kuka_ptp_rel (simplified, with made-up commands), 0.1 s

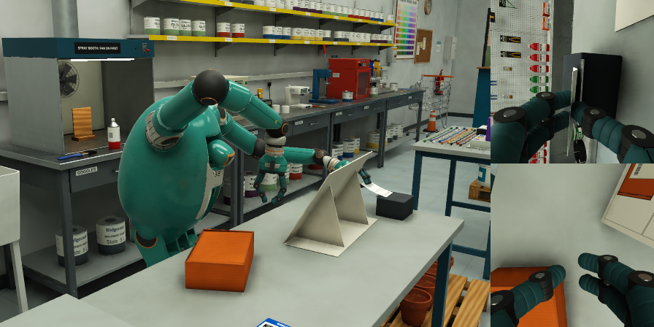R joints 127 68 -116 120 112 -64 55, 381 -194 967, -8 -1 -100, 99 14 -8, 12, tips 0 -15 145, 12 14 147, -12 14 146. L joints 35 52 -18 79 95 -24 -40, 668 322 907, 84 -46 -29, -28 10 -96, 0, tips 0 6 144, 12 -6 146, -12 -6 146. Torso joints 468. Base. Camera 710 -1685 1438, -26 94 -23, 96 27 1

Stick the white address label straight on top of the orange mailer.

R: PTP_REL {A1 -0.10, A2 -0.01, A3 -0.02, A4 -0.07, A5 0.00, A6 0.03, A7 -0.09}
R: GRIP(12.1)
L: PTP_REL {A1 2.08, A2 4.10, A3 -2.99, A4 2.52, A5 -4.57, A6 -1.40, A7 9.79}
